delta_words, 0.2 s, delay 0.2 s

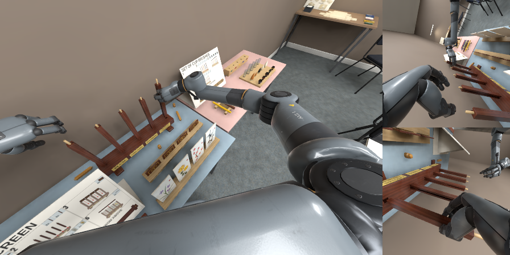R -165 467 541, -67 47 58, -65 1 -76, 16, tips 17 31 123, 25 63 124, 6 63 124, -14 43 56. L -417 321 195, -22 82 53, -72 23 -66, 44, tips 16 -16 123, 26 -77 125, 6 -77 125, -13 -41 67. Base. Head -12 55. Camera 721, 0 82 57, 100 0 0

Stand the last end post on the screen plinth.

R right 1 down 2 away 1 cw 1 tipright 1 close 15t504533485i499483494m500483492r500500500 L right 0 open 1t500500500i501500500m500500500r500500500 B500500500
